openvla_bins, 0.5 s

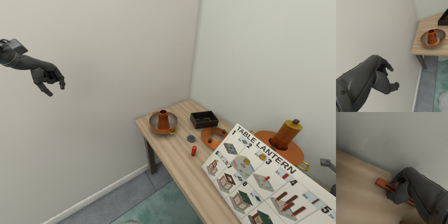R 718 374 567, -9 82 57, 93 -14 34, 10, tips 15 29 124, 15 64 125, 7 44 64, -9 41 56, -22 41 51. L -438 -88 497, 0 80 61, -20 59 -78, 24, tips 15 -20 125, 15 -73 125, 6 -43 74, -10 -40 66, -22 -39 60. Base. Camera 660, 0 -80 -61

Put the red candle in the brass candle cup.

128 128 128 128 128 128 50 128 125 128 128 133 128 127 128 135 127 127 134 128 127 133 128 128 128 128 128 128 61 128 128 128 128 128 128 128 128 128 128 128 128 128 128 128 128 128 128
